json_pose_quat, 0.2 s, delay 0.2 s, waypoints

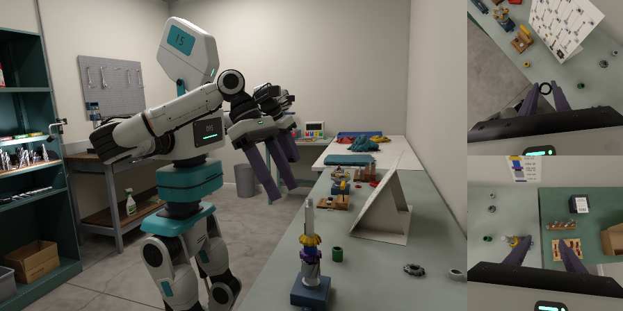R 569 -383 1122, 46 -7 -88, -14 -99 0, 72. L 452 70 1098, 23 37 -90, 85 -53 0, 33. Base. Camera 783 -993 1325, -47 86 -19, 88 46 -7
{"right": {"position": [0.569, -0.383, 1.122], "rotation": [0.018, 0.968, -0.068, 0.241], "gripper": 0.072}, "left": {"position": [0.452, 0.070, 1.098], "rotation": [0.109, -0.851, -0.474, -0.198], "gripper": 0.033}, "base": [0.000, 0.000, 0.000]}

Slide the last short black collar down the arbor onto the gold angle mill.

{"right": {"position": [0.569, -0.383, 1.121], "rotation": [0.018, 0.968, -0.068, 0.240]}, "left": {"position": [0.452, 0.069, 1.098], "gripper": 0.000}, "base": [0.026, -0.002, -0.115]}
